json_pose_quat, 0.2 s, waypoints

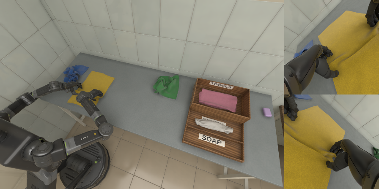R 531 -121 17, 2 4 -100, 100 5 2, 37, tips 16 23 123, 21 76 125, 4 76 125, -12 74 122, -27 75 109. L 537 87 17, 1 -4 -100, -99 13 -1, 63, tips 15 -8 124, 21 -85 125, 4 -87 125, -13 -84 122, -28 -85 109. Base. Camera 131 -790 1010, 47 26 -84, 37 -93 -7
{"right": {"position": [0.531, -0.121, 0.017], "rotation": [0.006, -0.689, -0.724, -0.021], "gripper": 0.037, "thumb": [0.016, 0.023, 0.123], "index": [0.021, 0.076, 0.125], "middle": [0.004, 0.076, 0.125], "ring": [-0.012, 0.074, 0.122], "little": [-0.027, 0.075, 0.109]}, "left": {"position": [0.537, 0.087, 0.017], "rotation": [0.008, 0.661, -0.750, 0.017], "gripper": 0.063, "thumb": [0.015, -0.008, 0.124], "index": [0.021, -0.085, 0.125], "middle": [0.004, -0.087, 0.125], "ring": [-0.013, -0.084, 0.122], "little": [-0.028, -0.085, 0.109]}, "base": [0.000, 0.000, 0.000]}

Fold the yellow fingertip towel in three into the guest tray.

{"right": {"position": [0.530, -0.121, 0.015], "rotation": [0.007, -0.689, -0.724, -0.020], "gripper": 0.059, "thumb": [0.015, 0.009, 0.125], "index": [0.021, 0.084, 0.125], "middle": [0.004, 0.084, 0.125], "ring": [-0.012, 0.085, 0.122], "little": [-0.027, 0.087, 0.109]}, "left": {"position": [0.537, 0.087, 0.015], "rotation": [0.008, 0.661, -0.750, 0.016], "gripper": 0.035, "thumb": [0.016, -0.030, 0.122], "index": [0.021, -0.076, 0.125], "middle": [0.004, -0.082, 0.125], "ring": [-0.013, -0.081, 0.122], "little": [-0.028, -0.084, 0.109]}}
